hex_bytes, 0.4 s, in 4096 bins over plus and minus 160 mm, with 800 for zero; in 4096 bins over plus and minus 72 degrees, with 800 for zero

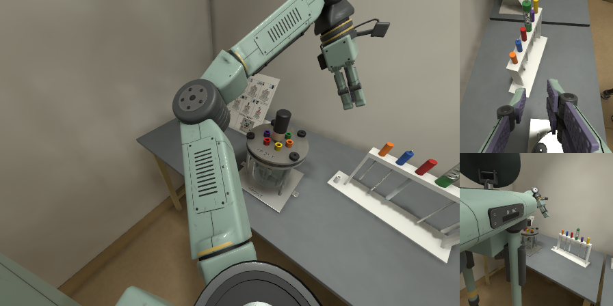R 320 208 413, 49 80 -35, -57 -1 -82, 28. Base. Head 22 45. Camera 1351, 0 70 71, 100 0 0

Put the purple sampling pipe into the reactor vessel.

B917A1B0D80272C807C3D800800800800800
